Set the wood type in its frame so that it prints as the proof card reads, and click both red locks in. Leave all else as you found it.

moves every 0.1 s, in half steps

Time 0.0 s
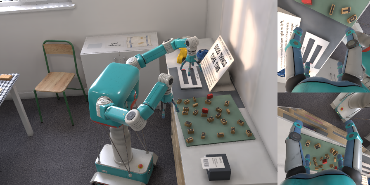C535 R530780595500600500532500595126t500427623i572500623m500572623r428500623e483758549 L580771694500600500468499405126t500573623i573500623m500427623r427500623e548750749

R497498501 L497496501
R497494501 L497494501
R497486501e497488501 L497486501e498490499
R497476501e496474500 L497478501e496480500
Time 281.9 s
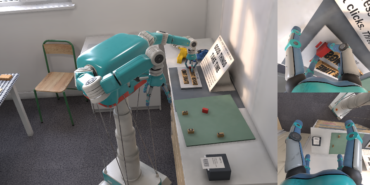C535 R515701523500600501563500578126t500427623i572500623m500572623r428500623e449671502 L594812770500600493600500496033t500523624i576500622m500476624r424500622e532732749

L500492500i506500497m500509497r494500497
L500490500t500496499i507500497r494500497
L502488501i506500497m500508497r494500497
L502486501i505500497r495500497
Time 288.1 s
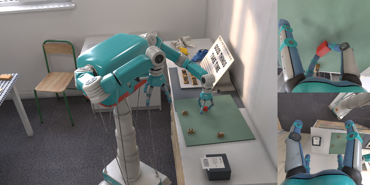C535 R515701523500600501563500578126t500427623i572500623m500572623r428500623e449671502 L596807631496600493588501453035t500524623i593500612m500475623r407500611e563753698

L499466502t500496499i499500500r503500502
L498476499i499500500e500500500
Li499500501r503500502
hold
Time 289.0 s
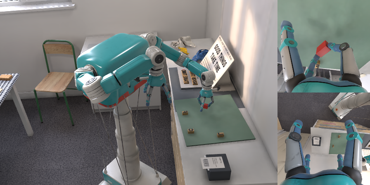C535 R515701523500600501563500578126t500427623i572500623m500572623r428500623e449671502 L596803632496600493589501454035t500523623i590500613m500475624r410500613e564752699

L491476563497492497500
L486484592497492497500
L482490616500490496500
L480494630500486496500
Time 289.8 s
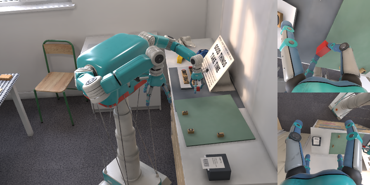C535 R515701523500600501563500578126t500427623i572500623m500572623r428500623e449671502 L590799680504599491595493470035t500523623i590500613m500475624r410500613e541737741

L480498637500488496500
L477498638500486496500
L477498638500486494500
L480498637500486494500
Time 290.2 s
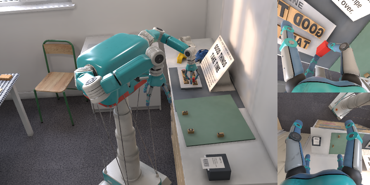C535 R515701523500600501563500578126t500427623i572500623m500572623r428500623e449671502 L585799710509599490597489479035t500523623i590500613m500475624r410500613e522726754

L480496637500486496500
L478498636502486496500
L478504636502486494500
L479508634500486494500e446502504
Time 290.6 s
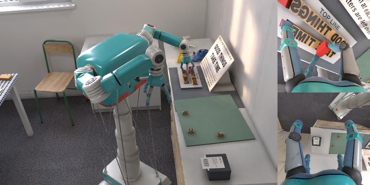C535 R515701523500600501563500578126t500427623i572500623m500572623r428500623e449671502 L581800740514599491598485490035t500523623i590500613m500475624r410500613e507721759

L481514620500488496500
L483518603502490496500
L489514573502492496500
L493510543
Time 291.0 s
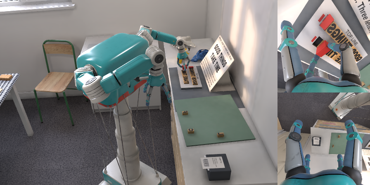C535 R515701523500600501563500578126t500427623i572500623m500572623r428500623e449671502 L578804763518598492598482498035t500523623i590500613m500475624r410500613e501724758

L497504518
L498500506
hold
hold
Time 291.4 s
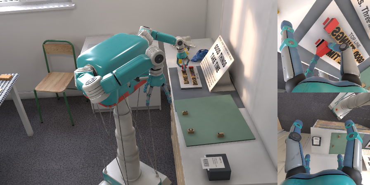C535 R515701523500600501563500578126t500427623i572500623m500572623r428500623e449671502 L578805765518598493598482498035t500523623i590500613m500475624r410500613e501724758

hold
hold
hold
L501496498
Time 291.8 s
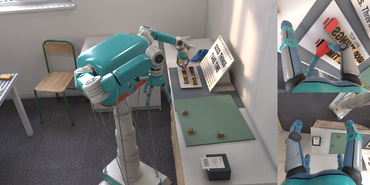C535 R515701523500600501563500578126t500427623i572500623m500572623r428500623e449671502 L578805765518598493598482498035t500523623i590500613m500475624r410500613e501724758

hold
hold
hold
L498510499497498501500
L497520497496498500500
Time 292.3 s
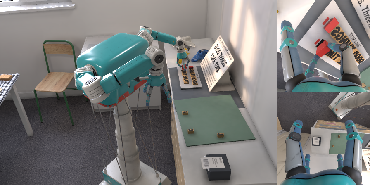C535 R515701523500600501563500578126t500427623i572500623m500572623r428500623e449671502 L578806765518598492598482499035t500523623i590500613m500475624r410500613e502725758

L497520497
L496514498498500499500
L496508500
L496504500
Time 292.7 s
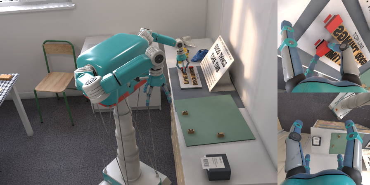C535 R515701523500600501563500578126t500427623i572500623m500572623r428500623e449671502 L577810764518598491598482499035t500523623i590500613m500475624r410500613e502728757

L494502500501500503500
L496500500500500506500
L502500501500500515500
L506504500501500524500
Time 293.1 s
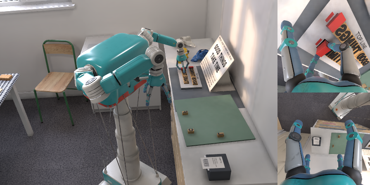C535 R514701523500600501563500578126t500427623i572500623m500572623r428500623e449671502 L577810764513599491599487499035t500523623i590500613m500475624r410500613e505727757

L509504499501500524500
L508502501500500515500
L506498502500500506500
hold
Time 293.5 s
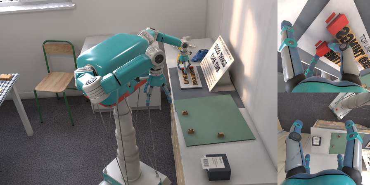C535 R515701523500600501563500578126t500427623i572500623m500572623r428500623e449671502 L578812764500600491600500499035t500523623i590500613m500475624r410500613e513728756

hold
hold
L499496502504504502500t500495498m500510496
L498494504506508500500t500491497i498500502m500516493r503500503
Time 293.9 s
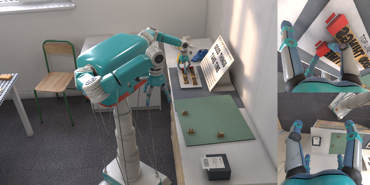C535 R515701523500600501563500578126t500427623i572500623m500572623r428500623e449671502 L578811764500600492600500498034t500523623i590500613m500475624r410500613e513727756

L498496504504506500500t500488495i495500503m500519491r505500503
L499500502i494500504m500518492r506500504
L500502500r506500504
L500504500i494500503m500517493r506500503
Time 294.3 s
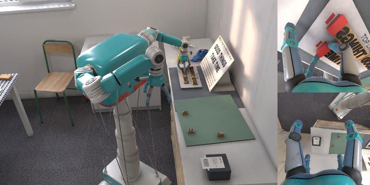C535 R515701523500600501563500578126t500427623i572500623m500572623r428500623e449671502 L578812765500600494600500495033t500523623i585500617m500477623r415500617e514727756

L500506500i494500503r506500503
L500508500
Li494500503r505500502
hold
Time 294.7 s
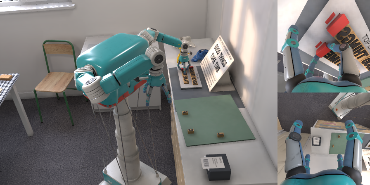C535 R514701523500600501563500578126t500427623i572500623m500572623r428500623e449671502 L578813765500600494600500495032t500522623i579500620m500476623r422500620e514728756

L499500502
L499496502
L501494503
hold
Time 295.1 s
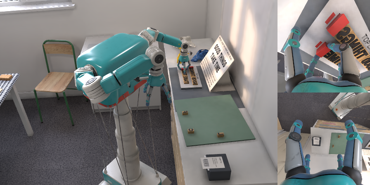C535 R515701523500600501563500578126t500427623i572500623m500572623r428500623e449671502 L578813765500600494600500495033t500522623i576500622m500476623r424500621e514727756

L499496502
hold
Lt500491496m500516493
Lt500493497m500513495r501500501
L500498500t500494498m500510496r500500501
Lt500495499i501500499m500509497r499500500
Lt500496499i503500498m500508497r496500498
L502494501i506500497m500507498r495500497
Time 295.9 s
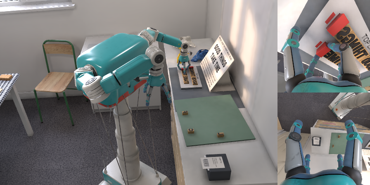C535 R515701523500600501563500578126t500427623i572500623m500572623r428500623e449671502 L578812765500600494600500495034t500523623i577500621m500476623r422500621e514727756

L502492501t500497499i507500497m500506498r493500496
L500490500i507500497r494500497
L500488500i505500497m500506498r494500497
L500488500t500497499i504500497r495500497
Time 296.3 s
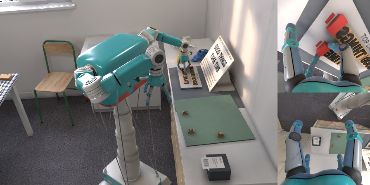C535 R515701523500600501563500578126t500427623i572500623m500572623r428500623e449671502 L578811765500600494600500495035t500523623i585500617m500475623r415500617e513727756

Li503500498
Li503500498r497500498
Lt500498499
Li502500499m500505498
Lr499500499
Lm500504498
L500494500t500499500i499500501m500501500
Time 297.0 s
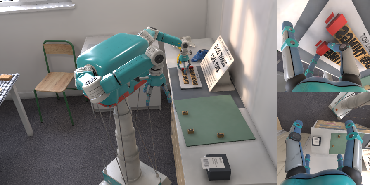C535 R515701523500600501563500578126t500427623i572500623m500572623r428500623e449671502 L578811765500600494600500495035t500523623i590500614m500475623r411500614e513726756

Lt500501500m500499500r500500501
L500492500t500503500i499500500m500498500
L500490500t500504500i501500499m500497500
L499480502t500505500m500496500
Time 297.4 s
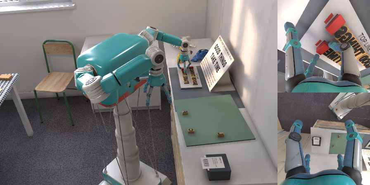C535 R515701523500600501563500578126t500427623i572500623m500572623r428500623e449671502 L578810764500600494600500495041t500526623i587500616m500472624r411500615e513726757

L499466502t500506500i506500496m500496500r497500497
L497452501t500504500i505500496r495500496
L500444500t500503500m500498500r494500495e490474509
L506454500500494500500t500509500i505500496m500491500r495500496
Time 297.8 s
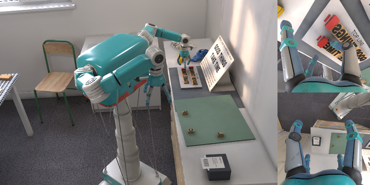C535 R515701523500600501563500578126t500427623i572500623m500572623r428500623e449671502 L579800765500600494600500496049t500532623i591500613m500469624r407500611e511720758

L512466503502486501500i505500496r497500497
L526456504504476500500r498500498
L537440505506466500500i502500498
L542434504506462500500e529478499
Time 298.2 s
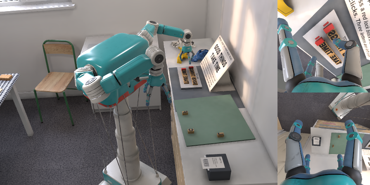C535 R515701523500600501563500578126t500427623i572500623m500572623r428500623e449671502 L585789765500600497599500517065t500539623i595500609m500461624r404500609e515715759

L539438505504464500500e528496496
L531452504504472502500i502500498e519498495
L518468503504482502500e514494497
L508482501
